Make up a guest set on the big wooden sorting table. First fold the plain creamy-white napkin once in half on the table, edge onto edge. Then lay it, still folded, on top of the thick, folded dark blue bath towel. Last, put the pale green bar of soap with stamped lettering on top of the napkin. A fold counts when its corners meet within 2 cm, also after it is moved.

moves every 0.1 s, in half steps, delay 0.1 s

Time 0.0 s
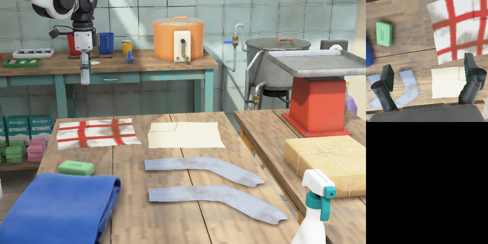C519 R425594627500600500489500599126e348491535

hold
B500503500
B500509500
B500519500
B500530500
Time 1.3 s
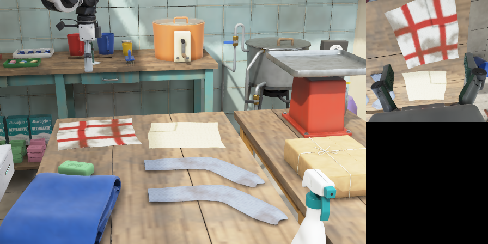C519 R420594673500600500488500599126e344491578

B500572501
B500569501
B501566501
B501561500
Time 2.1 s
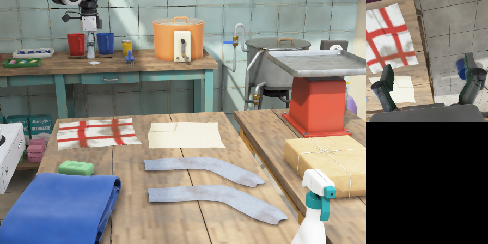C519 R413594725500600500488500599126e338491631

B500521500
B500511500
hold
hold
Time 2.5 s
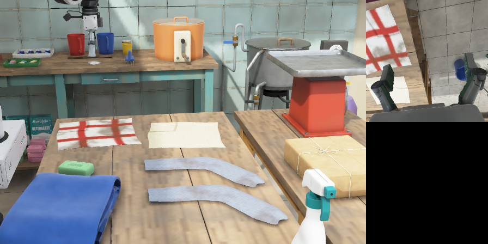C519 R412594733500600500488500599126e337491640

hold
hold
hold
hold
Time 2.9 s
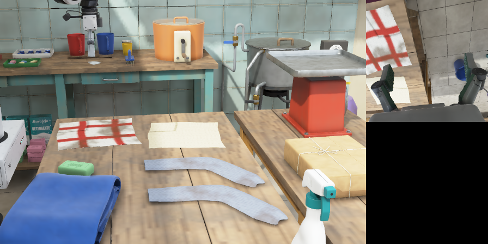C519 R412594732500600500488500599126e336491640

R515506486
R532510469500502500500
R559520447
R578526431500504500500
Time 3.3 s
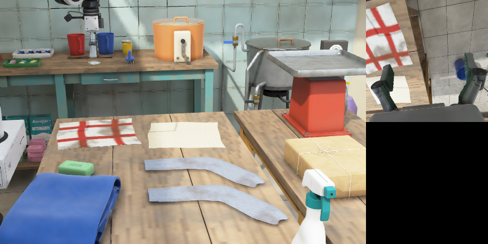C519 R415595730500600500488500599126e337491640

R593530417500504500500
R601532410500504500500
R601532406498504499500
R601532406498504499500
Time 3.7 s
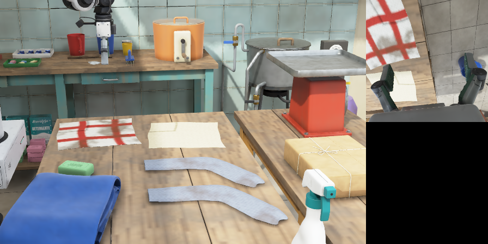C519 R429600718499600501490499600126e340491641

R601534406498504499500
R603534404498504499500
R604534405498506499500
R604534405
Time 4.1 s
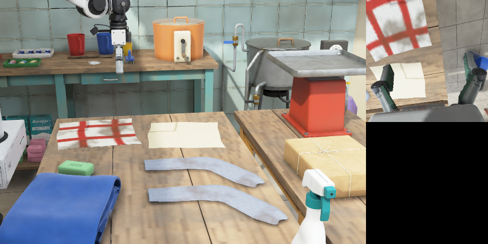C519 R445605703499600500492499600126e346492642

R603534407498506499500
R603534407
R603534407498504499500
R603534407498504499500
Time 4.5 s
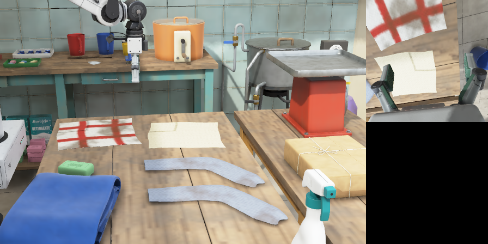C519 R461610689499600500495500600126e356494643

R600532407498504499500
R594530413498504499500
R579526426
R561520443500504500500
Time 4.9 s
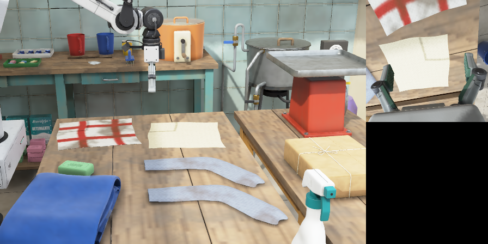C519 R476615675499600500497500600126e368498643

R539512464
hold
hold
hold
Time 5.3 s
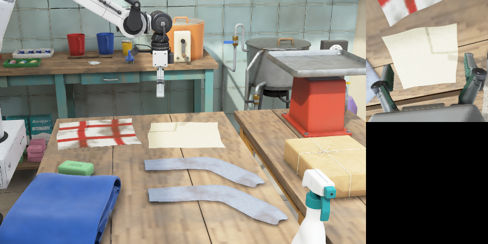C519 R483617669499600500499500600126e374500642

hold
hold
R512518501500500497497
R527538500501500498493
R549566501
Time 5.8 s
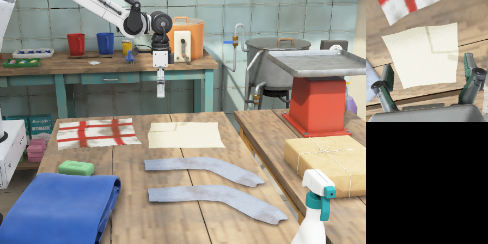C519 R483618669500600500499500600123e374500642

R563586502500500500495
R573600502
R579606501500500500497
R577604500500500500500
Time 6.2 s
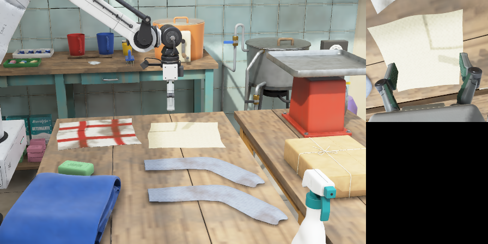C519 R493631669500600500499500600112e386506644

R570598499
R553582499
R534566500
R520552500
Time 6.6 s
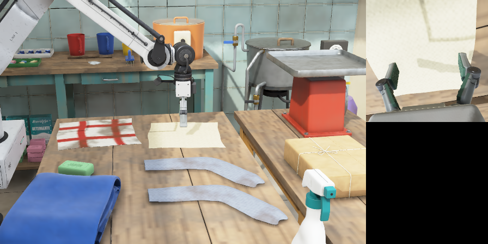C519 R503646669500600500499500600111e400517647

R512544501
R507542500
R503536500
R500528500
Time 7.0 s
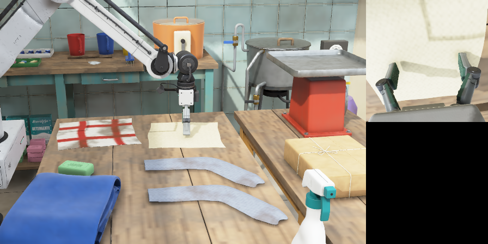C519 R505653669500600500499500600111e405522647

hold
hold
R500506500500500500497
hold
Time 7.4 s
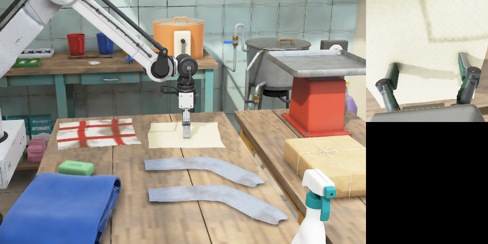C519 R505655669500600500499500600112e407523648

hold
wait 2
R497506525500498500500
R495506548500496500500
R490506577500494500500
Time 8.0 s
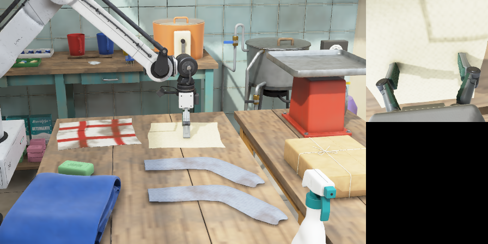C519 R505655669500600500499500600110e406523648

R489506593500492500500
R487506602500492500500
R485506605500490500500
R485506608502490501500
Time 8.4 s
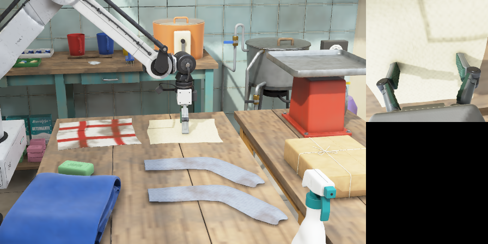C519 R504655682500600500495500600108e406524653

R484506607502490501500
R486506597502492501500
R488506583502492501500
R493506557
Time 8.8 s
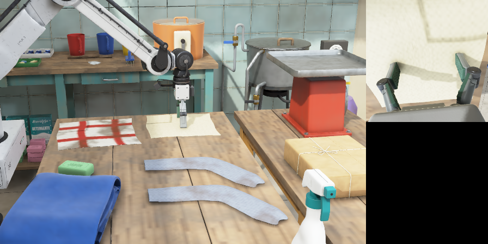C519 R501655697500600499490501599108e405526660

hold
hold
hold
hold
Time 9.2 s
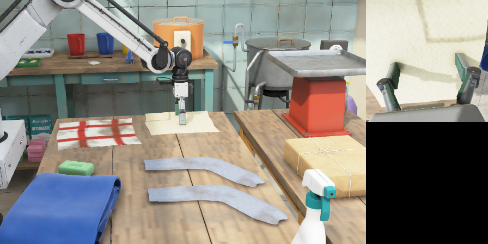C519 R500655704500600499488501599108e405527663

hold
R500486507
R499466514498500499490
R507454535487500498490
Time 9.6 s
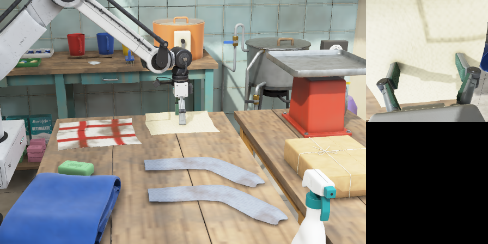C519 R500655704500600500488500599108e405527664

R514454552474500495471
R527470572458500494500
R535484585446500493472
R539492593439502492500
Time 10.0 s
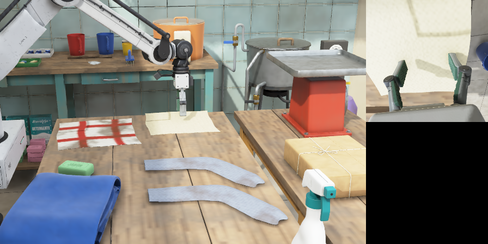C519 R502649711501599489488511599079e404528669

R539496596436502493473
R539496593437502491500
R535496588442500492484
R528498573450500493500
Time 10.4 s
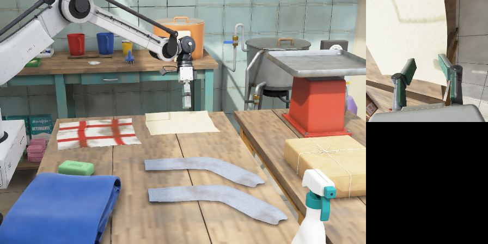C519 R508647725504590457489543590046e409545685

R520498557462500494500
R512500534475500497500
hold
hold
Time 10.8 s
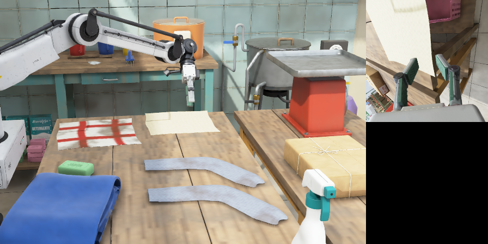C519 R512647735507578438491562578038e412566697

hold
hold
R501518496
R500536490
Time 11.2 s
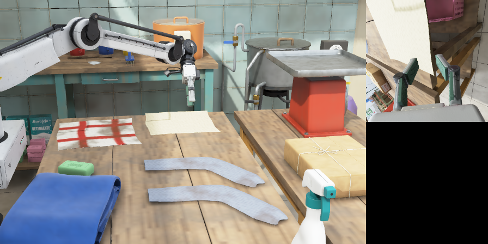C519 R512647736507577436491564576038e412569698

R500544480
R500538473
R502522467
R503510465
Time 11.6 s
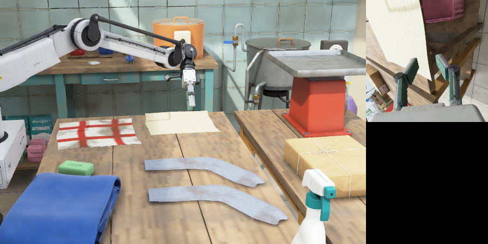C519 R512652734507576436491564576038e413569698

R502502474
hold
hold
hold
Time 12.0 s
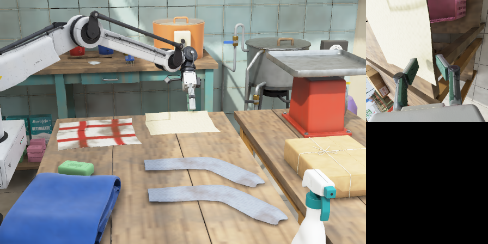C519 R513654729507577436491564576038e413566696

R500500500500500500462
hold
hold
hold
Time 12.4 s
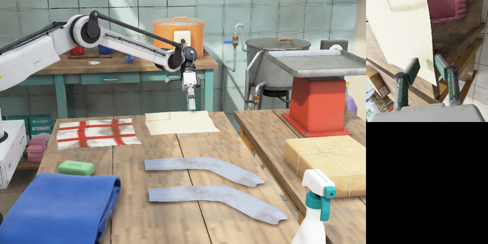C519 R513654729507577436491564576027e413566695

hold
hold
hold
hold
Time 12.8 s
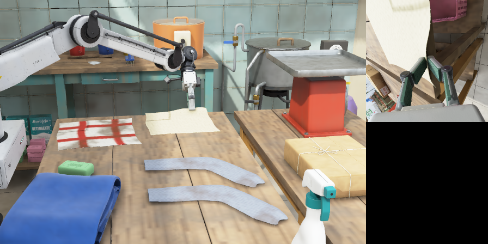C519 R513653729507576436492565576003e413566695

hold
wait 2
R503484490509498502500
R505464476520498503500
R508440456532498504500
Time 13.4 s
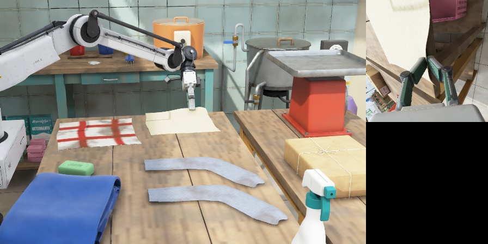C519 R513652729507577437491564577003e413566695

R508426439544498505500
R507424426552498506500
R506428418561498508500
R505440409568498508500
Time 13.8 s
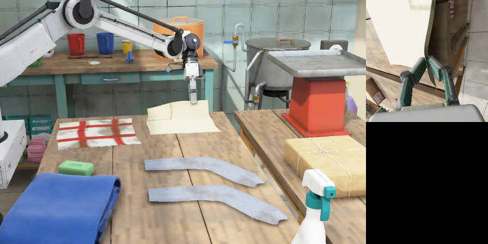C519 R514642719505589456488545589003e410548685

R505452402575500510500
R506466398579500511500
R506480393582502510500
R508498394583500509500
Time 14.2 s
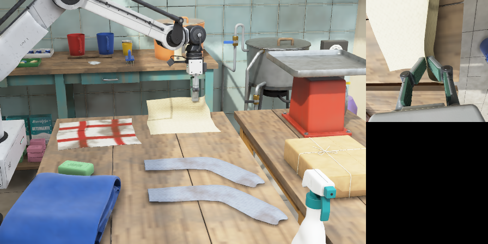C519 R515635704500600493487507599003e406529666

R511512394583500509500
R513528398582500510500
R518542401581500512500
R521552411576500511500
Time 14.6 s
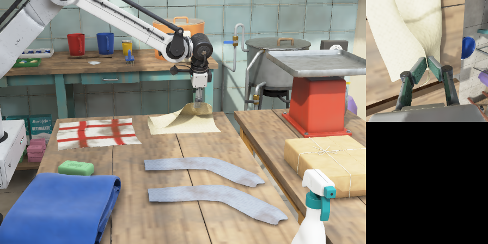C519 R516637688495593536488464592003e407524648

R523556418570500509500
R524554431552500506500
R521550441534500505500
R518546451520500503500
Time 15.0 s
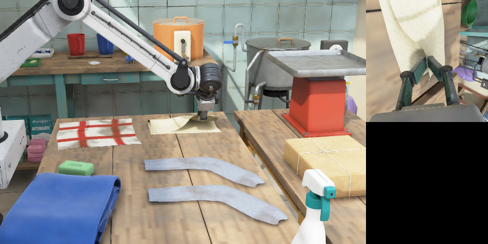C519 R520645676491575566490434574003e417534634

R517540460512500501500
R513530472
hold
hold
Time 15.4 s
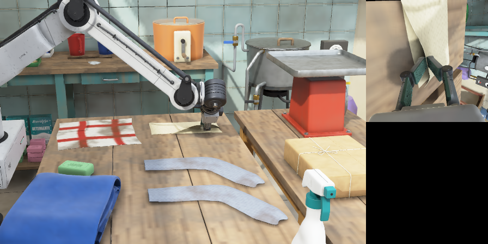C519 R522651670491570571491428569003e423541629

hold
hold
hold
R500492493500500500514
R502484484497500500521
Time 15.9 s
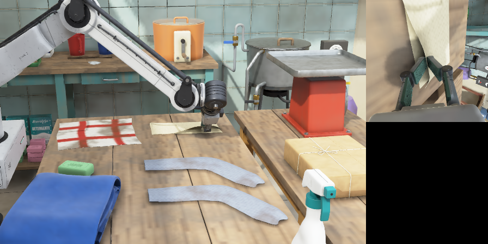C519 R523651670491570571491428569003e423542628

R501470471492506501500
R498460466485514504500
R490454480476534512500
R482454501470556520500
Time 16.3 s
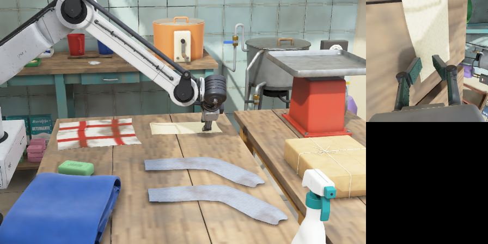C519 R523647666493573568495432573024e421539627

R475454524465572524500
R470452535463580527500
R467452538463584527500
R466452540463584527500
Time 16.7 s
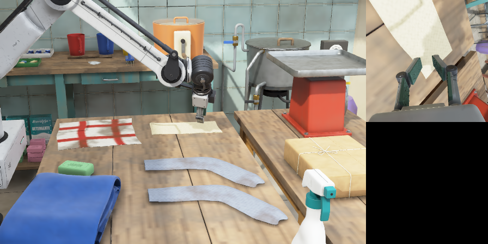C519 R519640669505584554531448579024e411526632

R466452540463584527500
R466452540463584527500
R463452540463586527500
R464450538463586527500
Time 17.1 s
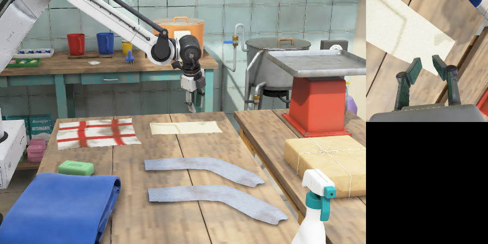C519 R514632675510594532570470564024e399516639

R464452538463584527500
R466454537465578527500
R472462532469566522500
R478470523477552518500
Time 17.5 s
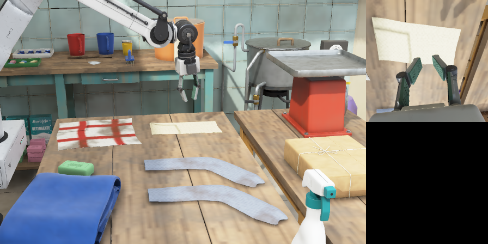C519 R508625680505599509595492531024e394512646

R485482514485534511500
R492490507
hold
hold
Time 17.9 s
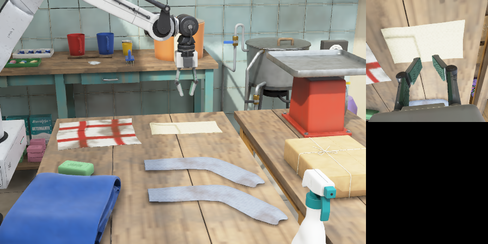C519 R506622683500600500599500513024e394513650

hold
hold
R502514501500500500512
R500530503500502500533
R502554504
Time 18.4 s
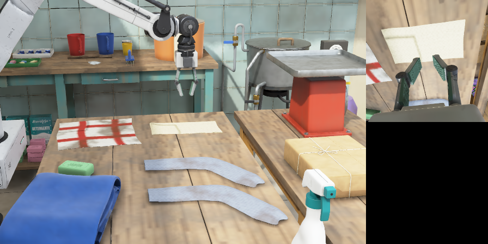C519 R506622683500600500599500513030e394513650

R504570505500504500540
R506580505500504500531
R506586505500504500537
R505586506500504500500
